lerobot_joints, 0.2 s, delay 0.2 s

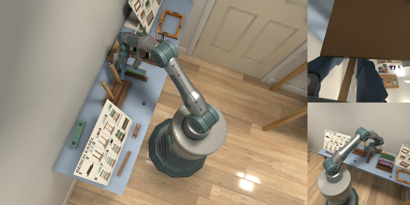R joints 52 55 77 34 84 -129, 475 -341 106, 14 72 -68, -91 37 21, 30. Torso joints 130. Base. Camera 428 329 1525, -10 -33 -94, -99 5 9
{"j1.pos": 51.7, "j2.pos": 54.7, "j3.pos": 77.2, "j4.pos": 33.9, "j5.pos": 84.4, "j6.pos": -129.2, "grip.pos": 33, "t1.pos": 129.7, "forward.pos": 0.0, "left.pos": 0.0, "turn_left.pos": 0.0}

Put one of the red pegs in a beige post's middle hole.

{"j1.pos": 52.6, "j2.pos": 51.5, "j3.pos": 75.5, "j4.pos": 26.4, "j5.pos": 90.1, "j6.pos": -123.9, "grip.pos": 31, "t1.pos": 129.7, "forward.pos": 0.0, "left.pos": 0.0, "turn_left.pos": 0.0}
